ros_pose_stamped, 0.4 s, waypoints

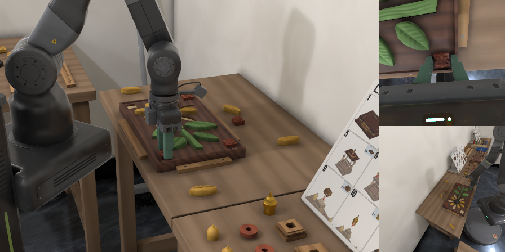R 171 -286 43, 0 0 -100, -64 -77 0, 34. Camera -822 -928 679, 78 45 -44, 50 -86 0
pose: {position: {x: 0.1707, y: -0.2855, z: 0.0431}, orientation: {x: -0.941, y: 0.339, z: 0.002, w: 0.001}}
gripper: {position: 0.0341}

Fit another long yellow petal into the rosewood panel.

pose: {position: {x: 0.1705, y: -0.2861, z: 0.0481}, orientation: {x: -0.941, y: 0.339, z: 0.001, w: 0.000}}
gripper: {position: 0.0342}
